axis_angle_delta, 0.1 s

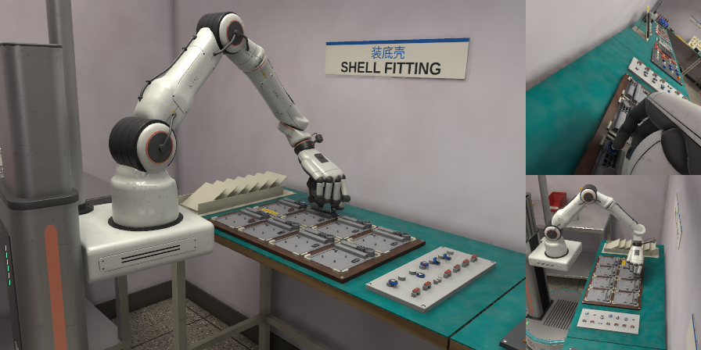R 653 8 19, 1 -1 -100, 11 -99 1, 16, tips 24 39 154, 25 93 156, 9 61 103, -14 57 88, -31 57 80. Base. Camera -341 -998 456, 58 78 -23, 81 -59 2

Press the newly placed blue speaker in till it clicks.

position: 0.0 0.0 -1.4; rotation: 0.99 0.07 0.11 0.2; gripper: 1.6; thumb: 0.0 0.1 0.0; index: 0.0 0.0 0.0; middle: 0.0 0.0 0.2; ring: 0.0 0.0 0.3; little: 0.1 0.0 0.1
base: 0.0 0.0 0.0
